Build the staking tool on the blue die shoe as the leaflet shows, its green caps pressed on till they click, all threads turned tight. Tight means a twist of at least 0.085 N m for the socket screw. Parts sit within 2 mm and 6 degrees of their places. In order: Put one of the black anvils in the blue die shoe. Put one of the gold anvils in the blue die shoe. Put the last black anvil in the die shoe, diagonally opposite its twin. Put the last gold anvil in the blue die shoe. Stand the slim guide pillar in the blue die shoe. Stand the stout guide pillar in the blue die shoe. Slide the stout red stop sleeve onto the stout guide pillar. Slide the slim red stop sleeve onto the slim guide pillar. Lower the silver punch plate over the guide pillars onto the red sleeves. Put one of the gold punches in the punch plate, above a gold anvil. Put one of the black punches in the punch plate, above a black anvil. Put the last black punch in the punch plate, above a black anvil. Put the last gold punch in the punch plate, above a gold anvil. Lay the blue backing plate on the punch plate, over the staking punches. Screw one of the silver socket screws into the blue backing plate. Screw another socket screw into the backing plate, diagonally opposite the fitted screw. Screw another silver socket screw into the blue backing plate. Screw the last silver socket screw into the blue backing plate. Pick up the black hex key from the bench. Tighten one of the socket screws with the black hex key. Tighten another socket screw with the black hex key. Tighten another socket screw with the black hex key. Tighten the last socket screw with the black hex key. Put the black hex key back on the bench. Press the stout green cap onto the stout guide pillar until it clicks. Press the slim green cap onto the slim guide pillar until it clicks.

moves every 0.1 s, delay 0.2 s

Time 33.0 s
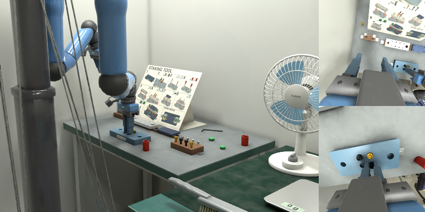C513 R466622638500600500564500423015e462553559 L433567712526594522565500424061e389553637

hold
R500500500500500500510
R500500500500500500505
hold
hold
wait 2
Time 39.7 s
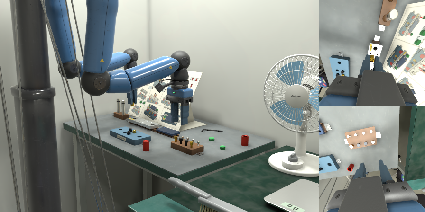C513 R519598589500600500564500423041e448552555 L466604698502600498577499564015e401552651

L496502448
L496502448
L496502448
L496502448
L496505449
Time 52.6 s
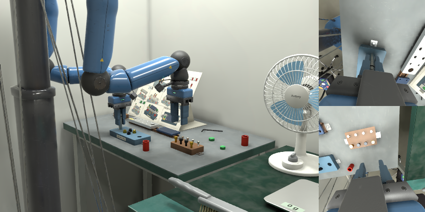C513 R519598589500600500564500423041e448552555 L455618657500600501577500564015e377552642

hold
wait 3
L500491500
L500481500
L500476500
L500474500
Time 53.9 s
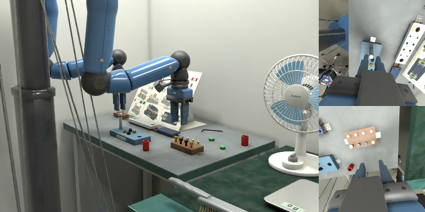C513 R519598589500600500564500423041e448552555 L455600659501600501577499564022e377552641

L498494555500500500504
L497497556
L497498555
L497497556
L497497556
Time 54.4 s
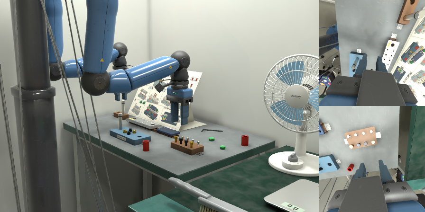C513 R519598589500600500564500423041e448552555 L454595687500600499577500564029e388553642

L497497556
L497498556
L498502554
L498508547
L499516529
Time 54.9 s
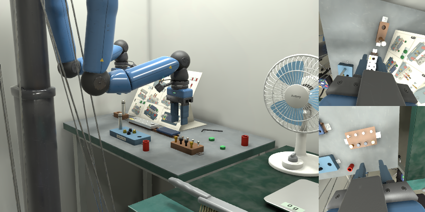C513 R519598589500600500564500423041e448552555 L452594717500600500577500564029e402552655

L500521510
L500515501
hold
hold
hold
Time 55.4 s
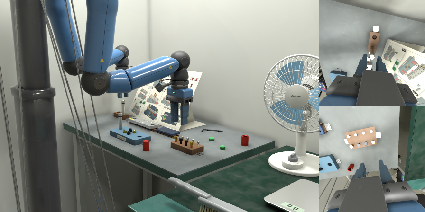C513 R519598589500600500564500423041e448552555 L452602727500600500577500564029e406550663

hold
L501507500
L501515500
L501519499
L500519500
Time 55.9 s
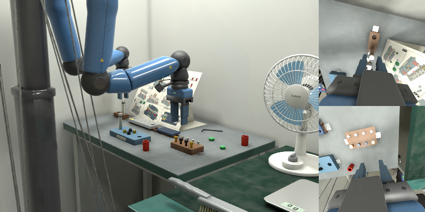C513 R519598589500600500564500423041e448552555 L452604727500600500577500564029e406550662

L500520500
L500520500
L500518500
L500515500
L500509500
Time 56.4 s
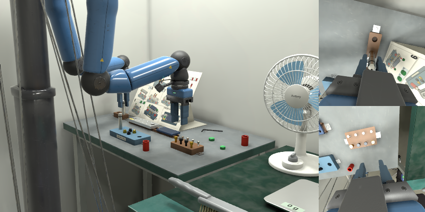C513 R519598589500600500564500423041e448552555 L452615727500600500577500564029e406550663

hold
hold
L500499500500500500471
hold
hold
hold
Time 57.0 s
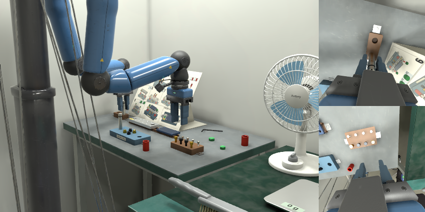C513 R519598589500600500564500423041e448552555 L452618727500600500577500564029e406550663

hold
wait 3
L500492500
L500484500
L500479500
L500475497
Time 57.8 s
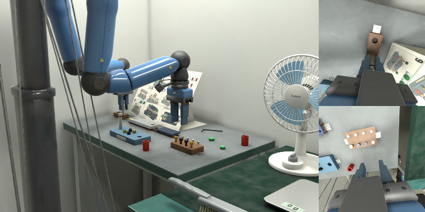C513 R519598589500600500564500423041e448552555 L452617727500600500577500564019e406550663

L504476483
L508480468
L511487457
L513494450
L514497448
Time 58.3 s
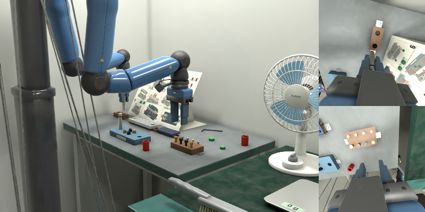C513 R519598589500600500564500423041e448552555 L454605720500600500577500564019e404551658

L514497448
L514498449
L514498449
L514498448
L514498448
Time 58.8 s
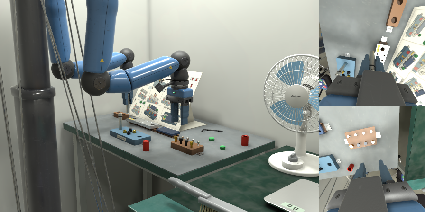C513 R519598589500600500564500423041e448552555 L461603692500600501577500564019e396553647

L514497448
L514497448
L514497448
L515497448
L515497448499500500500
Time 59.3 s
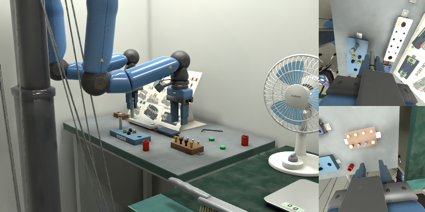C513 R519598589500600500564500423041e448552555 L469602664500600501577500564019e392553645

L514499449
L513504452
L512510458
L508517475
L503520491
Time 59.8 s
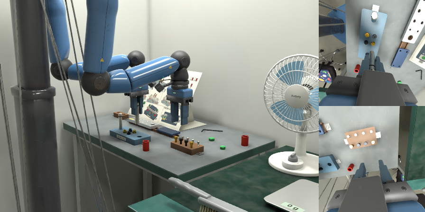C513 R519598589500600500564500423041e448552555 L476602636500600501577500564019e398553644

L500514499
hold
hold
hold
hold
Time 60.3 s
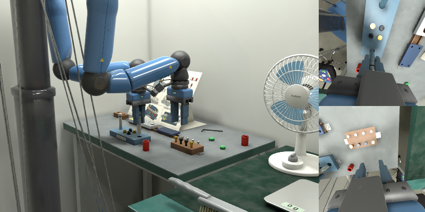C513 R519598589500600500564500423041e448552555 L478609630500600500577500564019e400553644

L500500500
L501503500
L501504500
L500504500
L500504500
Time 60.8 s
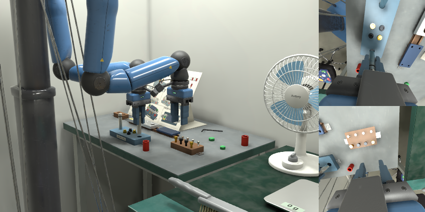C513 R519598589500600500564500423041e448552555 L478610630500600500577500564019e400553644

L500505500
L500505500
L500504500
L500504500
L500504500
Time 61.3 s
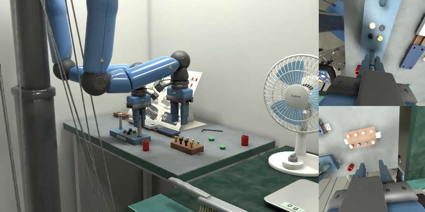C513 R519598589500600500564500423041e448552555 L478613630500600500577500564019e400553643

L500504500
L500504500
L500504500
L500505500
L500505500
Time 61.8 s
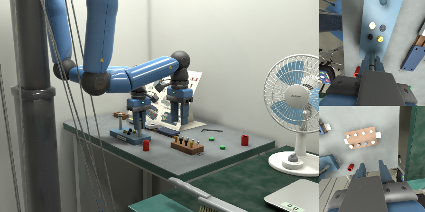C513 R519598589500600500564500423041e448552555 L478615630500600500577500564019e400553643

L500504500
L500503500
hold
hold
L500499500
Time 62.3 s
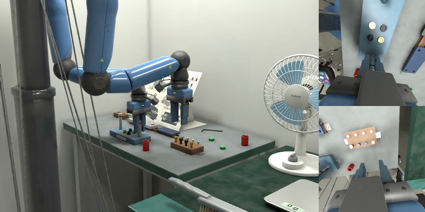C513 R519597589500600500564500423041e448552555 L478618630500600500577500564019e400553643

hold
hold
hold
L500500500500500500510
L500500500500500500507
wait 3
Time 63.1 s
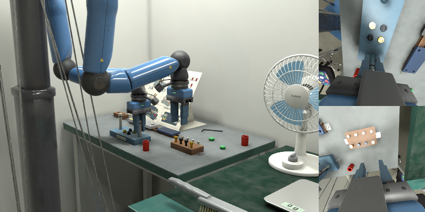C513 R519597589500600500564500423041e448552555 L478618630500600500577500564019e400553643

hold
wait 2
R510501505 L500491500
R523502510501500499504 L500482500
R536504516502500498500 L500477500
R545505520502500497507 L500475500
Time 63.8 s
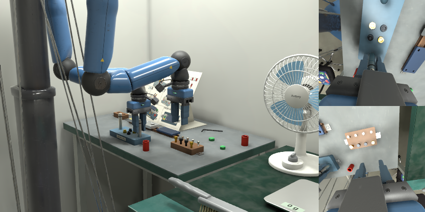C513 R520598590500600500564500423041e449552556 L478617630500600500577500564026e400553643

R550505521502500497500 L500473500
R550505521503500497503 L498472502500501501503
R550505522503500497500 L489475515500509500500
R549504522502500497500 L478481529500518500506
R549504522502500496500 L469490540500524500500
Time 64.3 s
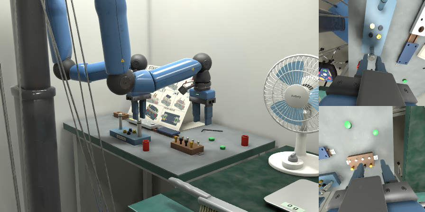C513 R544601600504600504564500423050e470553566 L478603630500600500577500564026e400553643

R549504522503500496500 L465497546500527500507
R549504522503500497500 L463501548501529501500
R549506522502500497503 L464502548501529500503
R547510520502500496500 L464501548501529500500
R541515517502500497500 L464501547501529501503
